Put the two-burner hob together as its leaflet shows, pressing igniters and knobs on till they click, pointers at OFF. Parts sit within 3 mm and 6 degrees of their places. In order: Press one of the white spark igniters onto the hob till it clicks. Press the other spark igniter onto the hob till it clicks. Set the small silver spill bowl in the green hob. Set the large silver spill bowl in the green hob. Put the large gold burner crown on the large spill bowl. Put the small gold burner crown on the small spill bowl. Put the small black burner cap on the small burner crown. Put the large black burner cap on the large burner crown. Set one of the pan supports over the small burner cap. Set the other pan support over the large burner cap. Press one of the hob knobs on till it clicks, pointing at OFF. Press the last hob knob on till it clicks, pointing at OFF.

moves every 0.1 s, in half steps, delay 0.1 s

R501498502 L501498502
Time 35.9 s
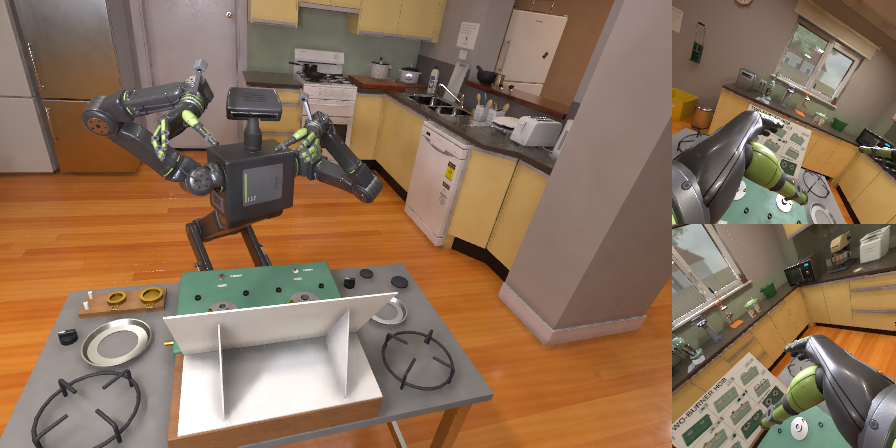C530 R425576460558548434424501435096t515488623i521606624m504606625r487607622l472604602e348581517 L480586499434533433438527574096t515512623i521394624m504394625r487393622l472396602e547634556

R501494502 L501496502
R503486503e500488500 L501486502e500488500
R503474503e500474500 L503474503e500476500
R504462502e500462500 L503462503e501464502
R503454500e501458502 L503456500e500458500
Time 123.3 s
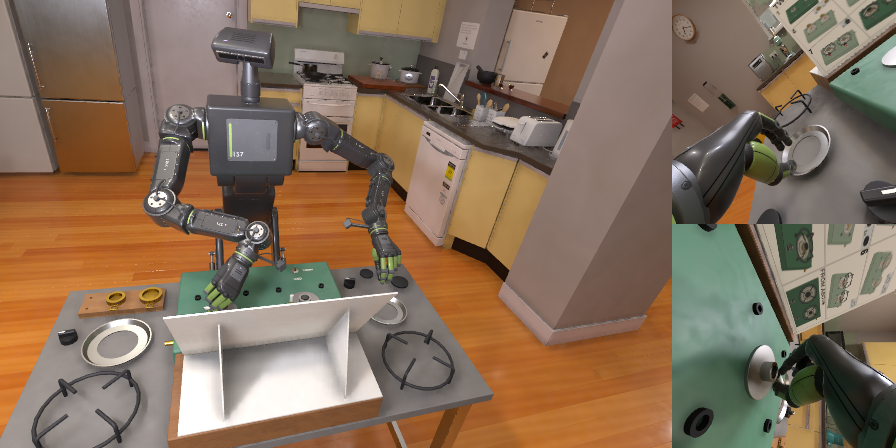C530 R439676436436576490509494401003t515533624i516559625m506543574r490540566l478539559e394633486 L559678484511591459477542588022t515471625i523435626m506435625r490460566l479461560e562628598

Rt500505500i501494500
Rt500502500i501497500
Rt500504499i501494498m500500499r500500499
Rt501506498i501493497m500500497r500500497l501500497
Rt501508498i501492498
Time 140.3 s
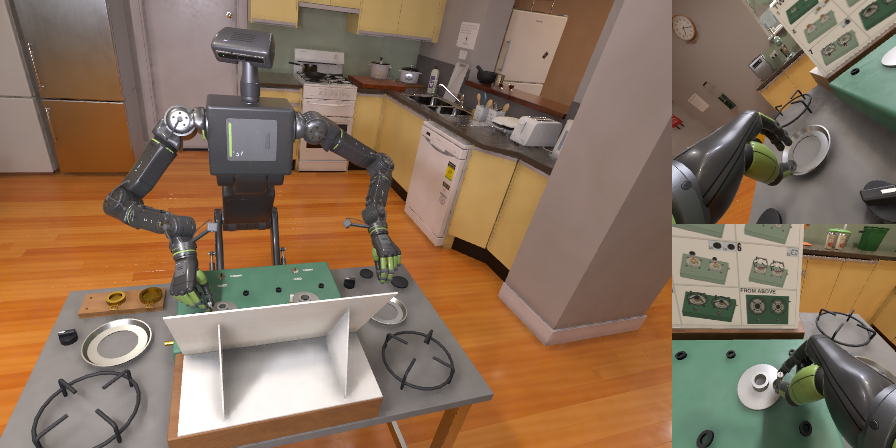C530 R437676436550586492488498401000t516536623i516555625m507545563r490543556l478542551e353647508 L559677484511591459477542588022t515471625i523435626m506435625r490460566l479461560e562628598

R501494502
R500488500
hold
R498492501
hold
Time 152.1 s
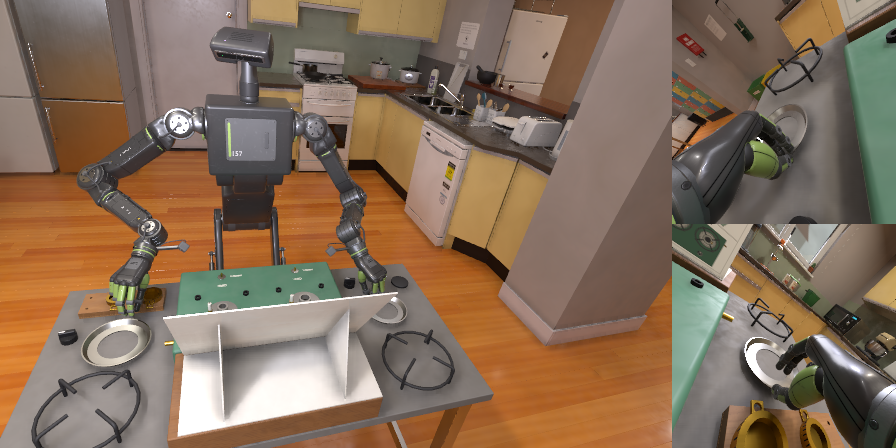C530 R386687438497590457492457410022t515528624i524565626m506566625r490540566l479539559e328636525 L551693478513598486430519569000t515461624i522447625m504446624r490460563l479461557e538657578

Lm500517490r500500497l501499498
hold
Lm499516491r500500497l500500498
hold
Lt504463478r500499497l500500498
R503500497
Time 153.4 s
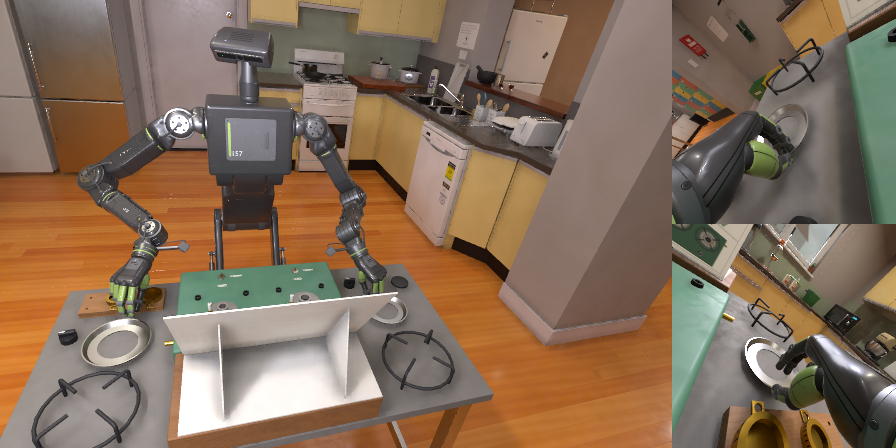C530 R386687438497590457492457410022t515528624i524565626m506566625r490540566l479540559e328636524 L552693478514598485430521569000t516460623i523447625m507447624r490458556l478459551e538657578

L497504505480500480500
L497502505477500475500
L497498505475500474500e479512531
L495492507474502472500
L494484505474502472500
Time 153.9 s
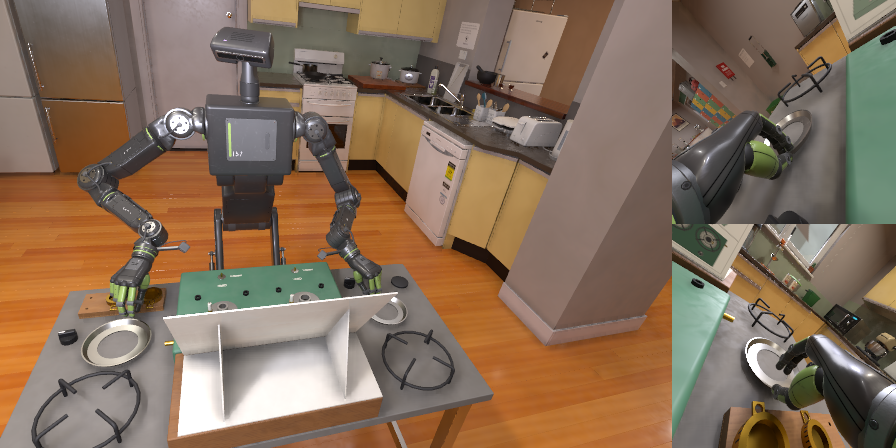C530 R386687438497590458492457410022t515528624i524565626m506566625r490540566l479539559e328636524 L552693478532589468436546562000t515458623i523447625m507447624r490457556l478459551e533660585

L493478504472500474500
L494470502472500474500t505466480i496519490
L483464501475504477500
L465454496482510481500t505468481i496520490m497519488
L444446490487516488500
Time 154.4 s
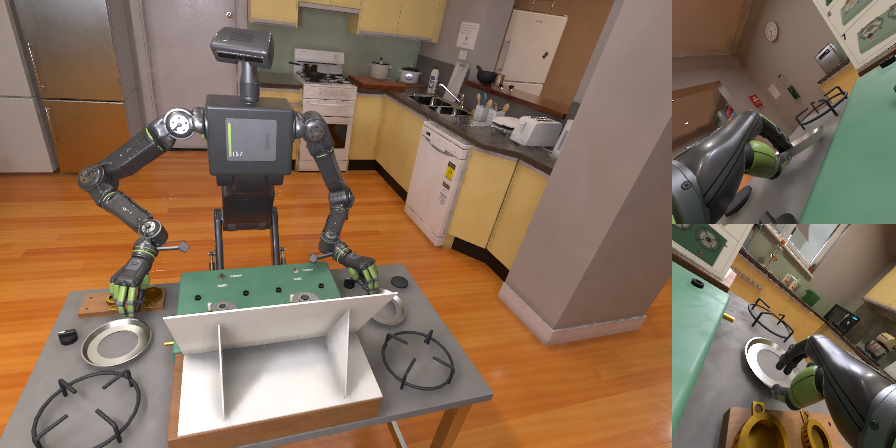C530 R386687438497590458492457410022t515528624i524565626m506566625r490540566l479539559e328636524 L550686478551568448452573548000t514456622i522446625m507445625r490457556l478459551e527663591

L425444485493520495500t506469483e502498499
L415446483499524498500e502500493
L411450481500524500500e500502487
L407456479498524501500
L405462478500526500500
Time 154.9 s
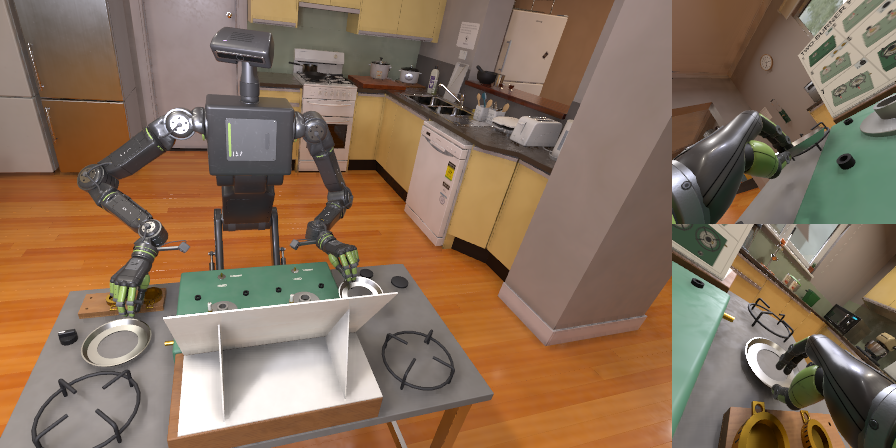C530 R386687438497590458492457410022t515528624i524565626m506566625r490540566l479539559e328637524 L530672473543563435465578552000t514456622i523447625m507445626r490457556l478459551e526664590

L403470478500526500500
L401478479500526500500t507469482m498521487e484508472
L401482479498526501500e483508467
L401488479498526501500e477510467
L400492477500524500500e473510465
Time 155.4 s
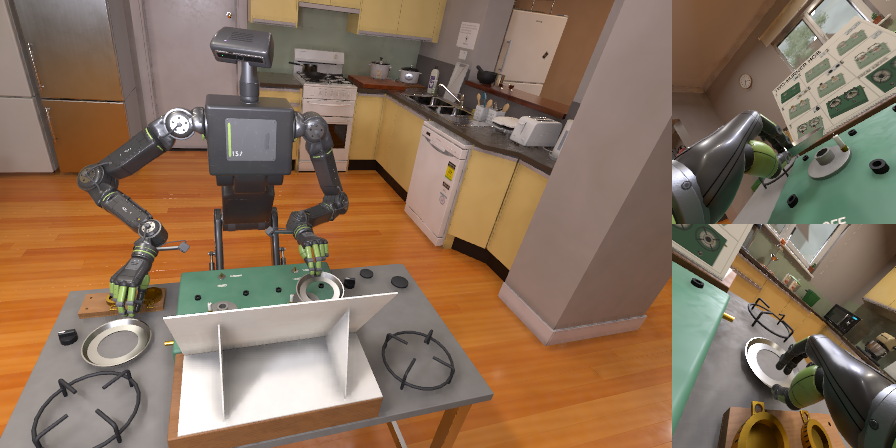C530 R386687438497590458492457410022t515528624i524565626m506566625r490540566l479539559e328636524 L502665467527563427478578559000t514456622i523446625m506445626r490457556l478459551e521666582

L398494479500524500500e472506464
L398494479501526502500
L401494479501526502500
L404494479498524501500
L411494481498522501500e472502461
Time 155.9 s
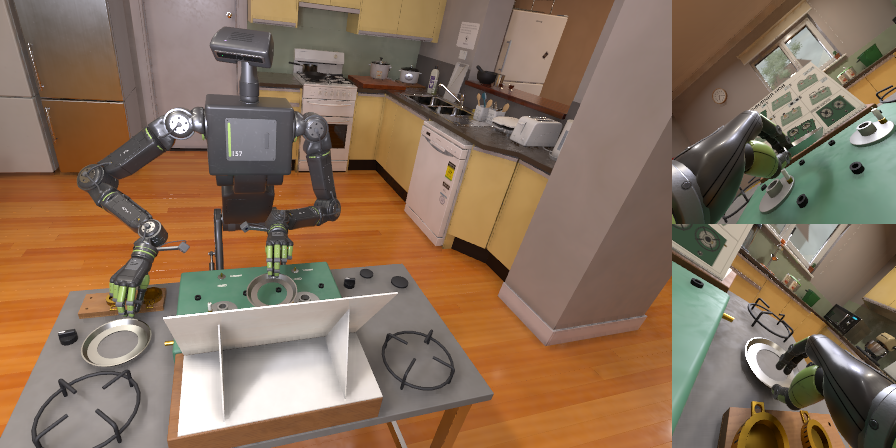C530 R386687438497590458492457410022t515528624i524565626m506566625r490540566l479540559e328636524 L473664460509564423492577563000t514456622i523446625m505445626r490457556l478459551e513668572

L421496483500520500500e478498461
L430502486500518500500e479498468
L440506488500516503500e479498476
L454506492500512503500
L471502496500508500500t508470483m499521486
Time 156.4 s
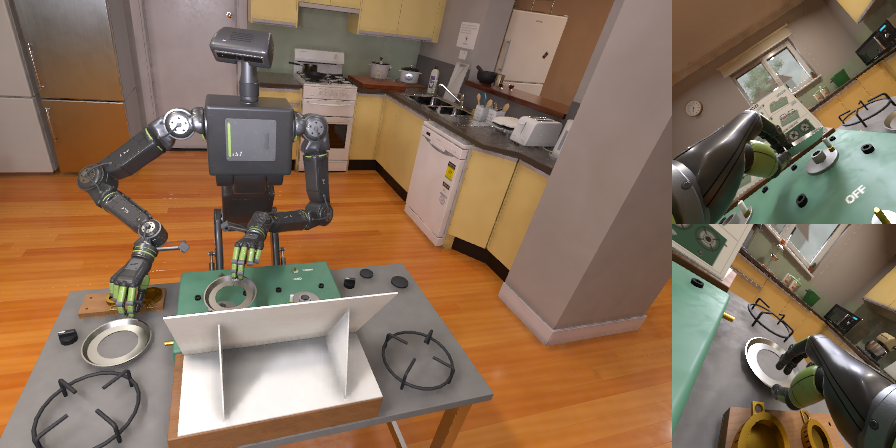C530 R386687438497590458492457410022t515528624i524565626m506566625r490540566l479540559e329637524 L452664455496563423503577563000t514456622i523446625m505445626r490457556l478459551e505668563

L487500500
L498498501
hold
hold
hold
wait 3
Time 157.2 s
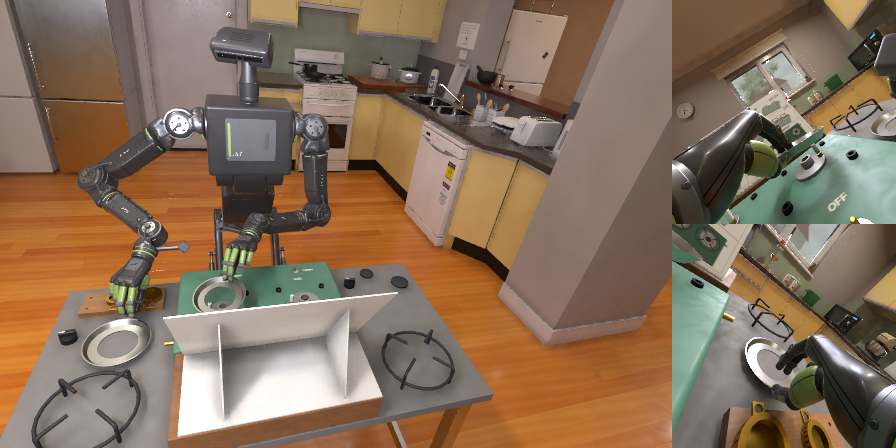C530 R386687438497590458492457410022t515528624i524565626m506566625r490540566l479539559e329637524 L447665454493564423505577564000t514456622i523446625m507445625r490457556l478459551e504668561

hold
L503498503m498522485
hold
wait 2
L503508500495500504500
L502522499493500504500
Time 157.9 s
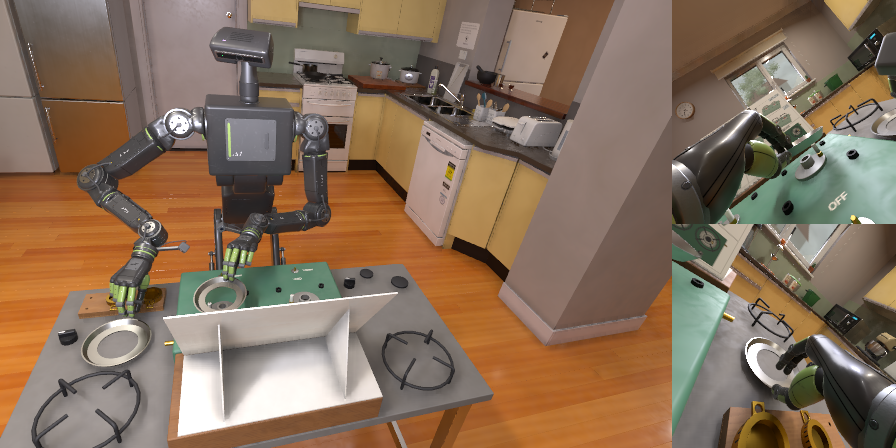C530 R386687438497590458492457410022t515528624i524565626m506566625r490540566l479539559e329637524 L448665454493563423505577563000t514456622i523446625m506446625r490457556l478459551e504668562

L500530500
L501532502
L504528502t508471484
L503522503
L501518502
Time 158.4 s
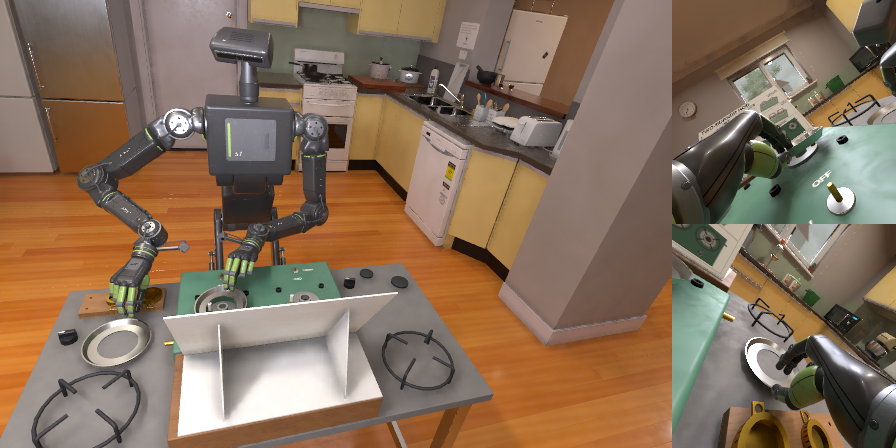C530 R386687438497590458492457410022t515528624i524565626m506566625r490540566l479539559e329637524 L448673453492561421504579561000t514456622i523446625m506446625r490457556l478459551e502669565

L501516502
L501508502
hold
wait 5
L504498507
L506498510
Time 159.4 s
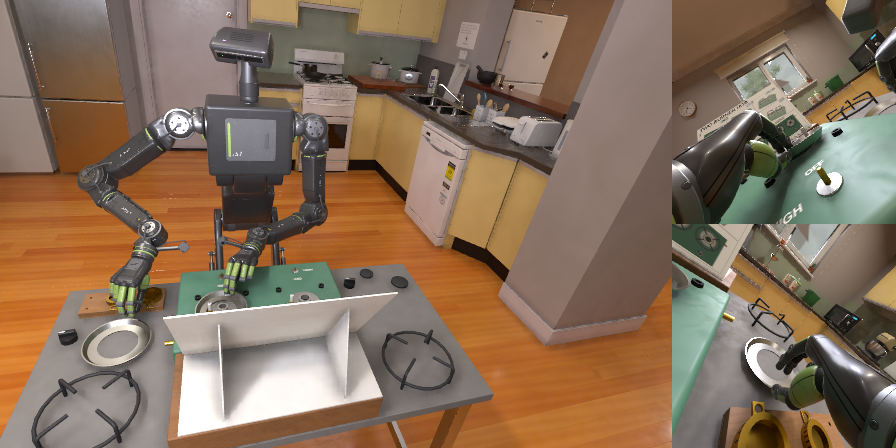C530 R386687438497590458492457410022t515528624i524565626m506566625r490540566l479539559e329637524 L448676453492561421503579561000t514456622i523446625m506446625r490457556l478459551e501669566

L505502509
L502506506
L502508506
L501508504i495521489m498523484
hold
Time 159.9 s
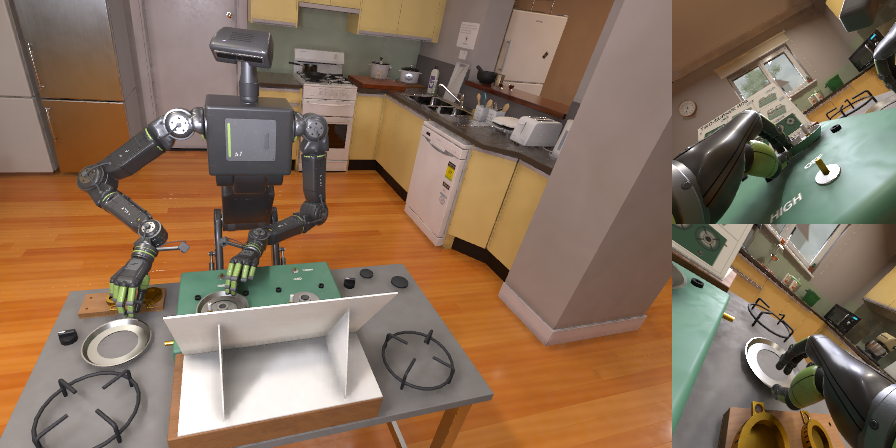C530 R386687438497591458492457410022t515528624i524565626m506566625r490540566l479540559e329637524 L449678454492561421503579561000t514456622i523446625m506446625r490457556l478459551e501669567

hold
hold
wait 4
Lt504485494i497511496m499512493
Lt500501500i500501500m500501500
Lt500502500i500498500m499498500
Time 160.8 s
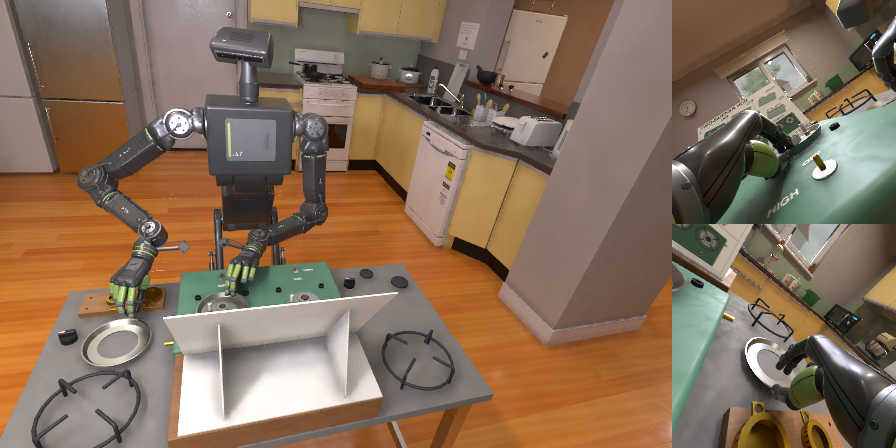C530 R386687438497590458492457410022t515528624i524565626m506566625r490540566l479540559e329637524 L449679454492561421503579561000t515457623i525446626m508446625r490457556l478459551e501669567

Lt500504500i500496500m499496500
Lt500508500i500493499m500494499r500501502l500501502
Lt500511502i500494499m499494499r500504503l500501504
Lt500513503i499496500m499497500r500501505l500501503
Lt500514503i499499500r500501503l501501505
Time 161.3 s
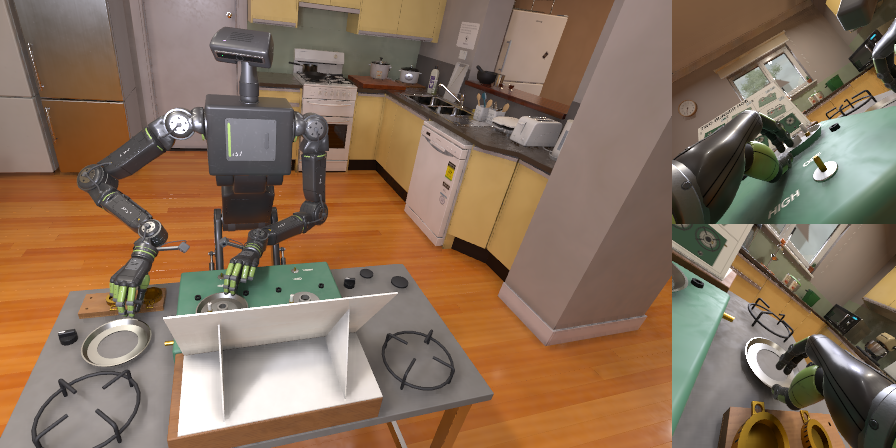C530 R386687438497590458492457410022t515528624i524565626m506566625r490540566l479539559e329637524 L449678455492561421503579561007t515460621i525438625m506438625r490460558l478460554e501669567

L504496507t500516503r500499505
L504484517t499517504i499501500l501501503
L508474528501500502500t499524503i499493500m500493500r500500503l500500502e517500514
L513464534503498503500t499522501r500500502l500500501
R501500502503500500500 L525460536502492509500t500516500
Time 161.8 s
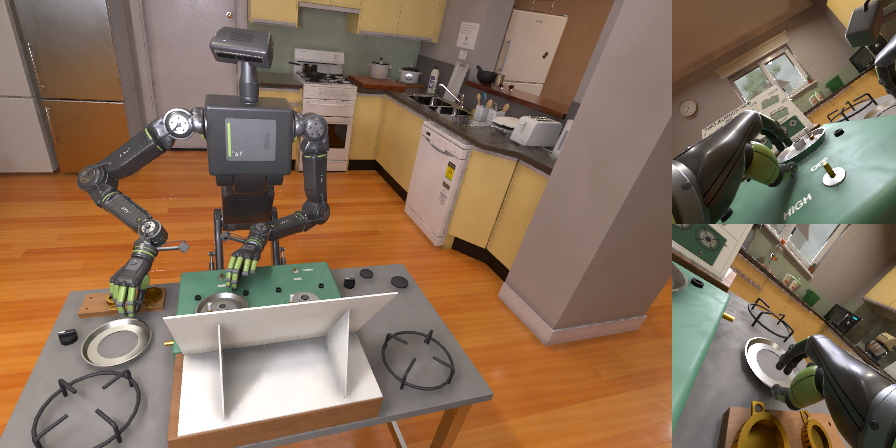C530 R386687438497590458492457410022t515528624i524565626m506566625r490540566l479539559e329637524 L449674459492561421503579561030t515479625i523434625m506434625r490459564l479461559e503669569

R499506498508500501500 L544460539506486516500t500501500r500501501
R497514497516500500500 L559462542507482520500t500490500r500501501
R497518497523500499500 L563464544507478523500t500488499e513500544
R499520496523500499500 L562466542508478525500
R499522496520500499500 L562468539509478523500
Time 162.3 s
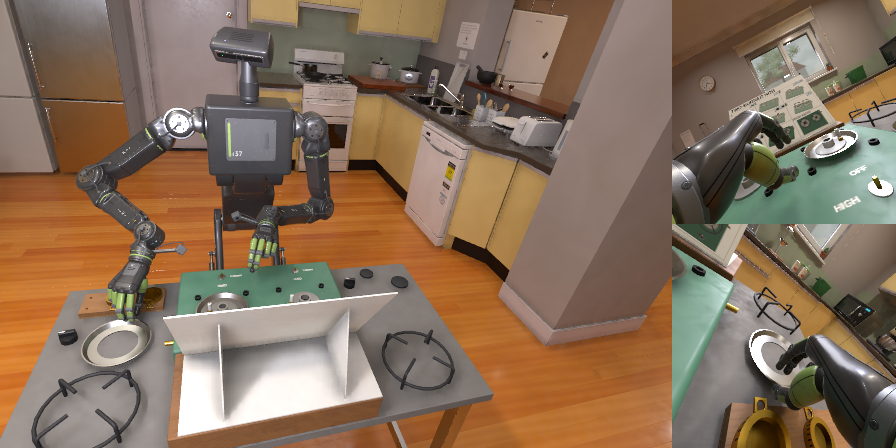C530 R385691437497595470492470405022t515528624i524565626m506566625r490540566l479539559e329636522 L462664470492565424480574565033t515478625i523431625m506431625r490460566l479461559e507670579

R500520497517500499500 L552472534507482520500t500498500
R500516497514500498500 L539480525504486515500
R502514499510500499500 L524488513502492509500
L510494505
R500514500
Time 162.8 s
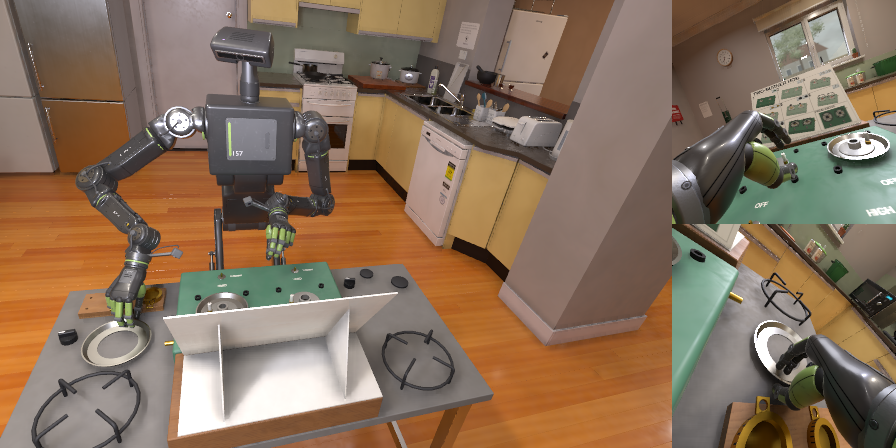C530 R385694437498598482492482402021t515529624i524565626m506566625r490540566l479539559e331635518 L473659477492567426462566565030t515476624i523431625m506431625r490460566l479461559e508669587

Rt501498501
Rt501503501i500494500m500495500 L500500497
hold
Rt501504500i500494500m500495500
Rt501505500i500494500m500495500
Ri500494500m500495500
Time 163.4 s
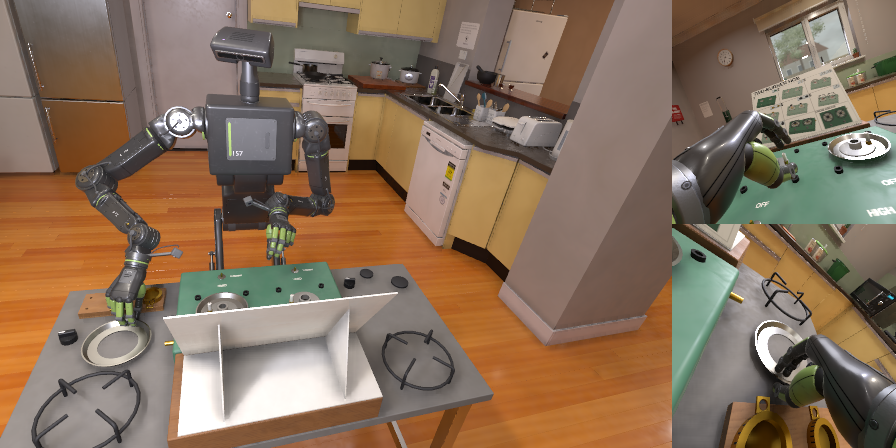C530 R385694437498598483492483402014t515532624i524559626m506561625r490540566l479539559e331635518 L473659477492567426462566565030t515476624i523431625m506431625r490460566l479461559e508669587

R500512500t500503501i500493500m500495500
Rt500503501i500498500m500495500
Rt500504500i500499499m500495500
Rt501514494i498490496m499494496r500500499l500500499
Rt504529486i496482493m499488492r500500497l500500497
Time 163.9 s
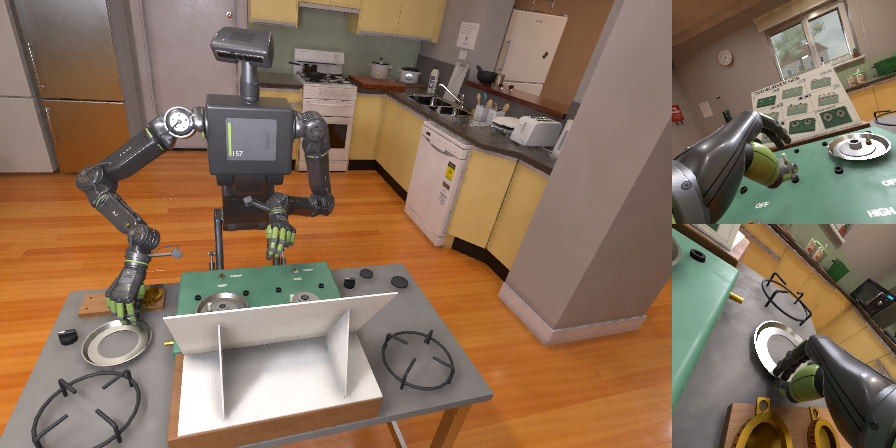C530 R385694437498598482492482402003t515536625i524554626m506554626r490540566l479539559e331635518 L473659477492567426462566565030t515476624i523431625m506431625r490460566l479461559e508669587

Rt506539477i494478489m498482488
Ri492480490m499484490r500500497l501501497
Rt505538478i492483491r500500497
Rl501501498
Rt507538478i495482491r500500497l500500498
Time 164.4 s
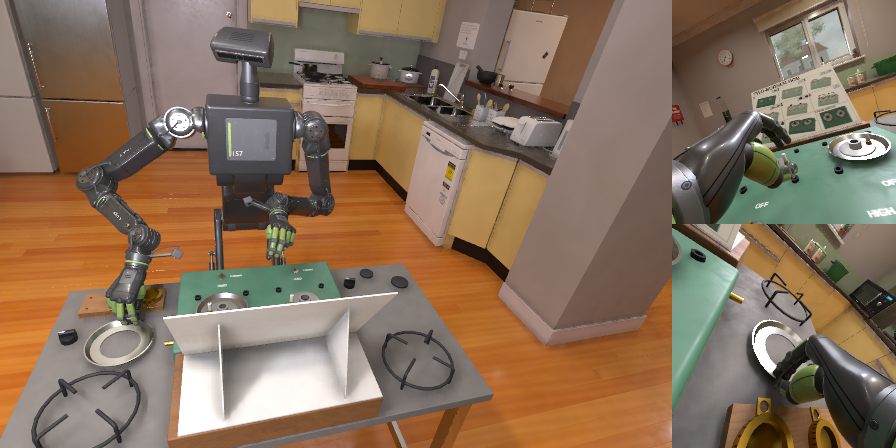C530 R386694436498598482492481402000t514538624i523550625m505553624r490540562l479540556e331635518 L473659477492567426462566565030t515476624i523431625m506431625r490460566l479461559e508669587

hold
Rr500501497l500500498
hold
hold
Rr500501499l500501498 L500500497
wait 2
